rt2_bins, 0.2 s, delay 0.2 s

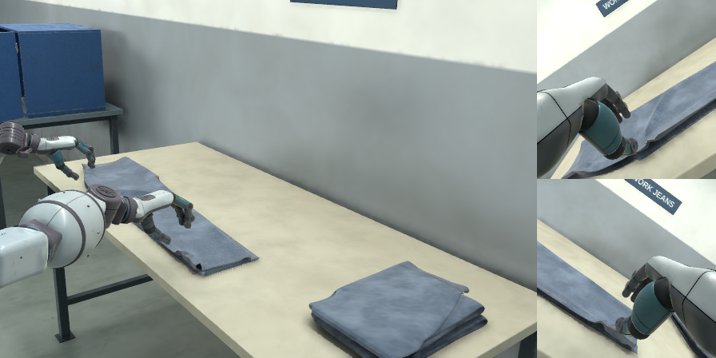R 687 -373 107, 54 5 -84, 84 8 54, 44, tips 21 26 153, 30 90 155, 6 90 155. L 675 263 104, 53 -6 -85, -84 10 -53, 44, tips 22 -26 154, 30 -90 155, 6 -90 155. Base. Camera 17 -1636 733, 58 75 -32, 80 -60 3

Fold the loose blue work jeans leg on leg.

0 128 128 128 128 128 128 162 128 128 128 128 128 128 128 128 128 128 128 128 128 128 128 160 128 128 128 128 128 128 128 128 128 160 136 128
